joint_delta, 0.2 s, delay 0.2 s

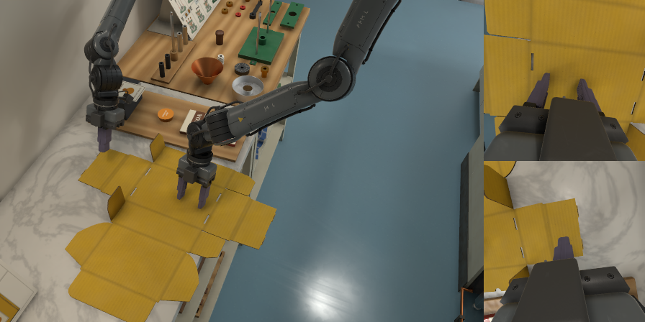R joints 15 38 -39 75 -32 -31 59, 502 -290 63, 39 14 -91, 23 -97 -5, 0. L joints 36 4 -82 53 -26 -51 110, 468 6 19, 34 5 -94, 15 -99 0, 56. Torso joints 671. Base. Camera 1053 523 1078, -56 -35 -75, -57 82 5

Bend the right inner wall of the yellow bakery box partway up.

R575456483325532569415501 L497493493482510512497500 B500500500
